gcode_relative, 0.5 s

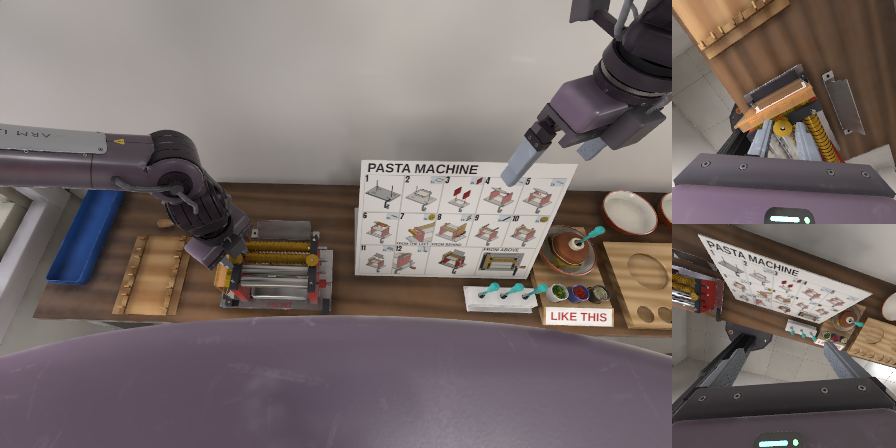R 377 -278 437, 0 0 -100, 34 -94 0, 110. L 361 208 148, 0 1 -100, 81 -58 0, 32. Base. Head 0 63. Camera 119 -1 771, 45 0 -89, 0 -100 0

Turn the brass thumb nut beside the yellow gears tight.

T1 G91 G1 X-0.2 Y0.3 Z0.1
T2 G91 G1 X-0.6 Y0.0 Z-0.4 A-0.3 B-0.4 C59.8 S31.9
